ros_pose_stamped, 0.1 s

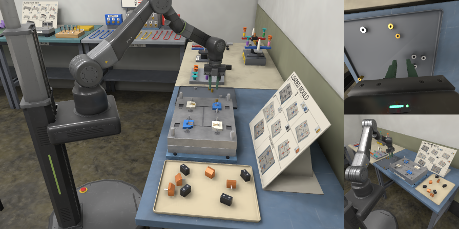R 696 83 67, -1 0 -100, 91 -40 -1, 26. Base. Camera 104 -1207 687, 23 84 -49, 96 -28 -2
pose: {position: {x: 0.6963, y: 0.0827, z: 0.0668}, orientation: {x: -0.838, y: -0.546, z: 0.005, w: 0.000}}
gripper: {position: 0.0258}
base: {forward: 0.0000, left: 0.0000, turn_left: 0.000}

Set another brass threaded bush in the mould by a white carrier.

pose: {position: {x: 0.7119, y: 0.1263, z: 0.0528}, orientation: {x: -0.836, y: -0.549, z: 0.001, w: 0.000}}
base: {forward: -0.0001, left: 0.0002, turn_left: 0.000}
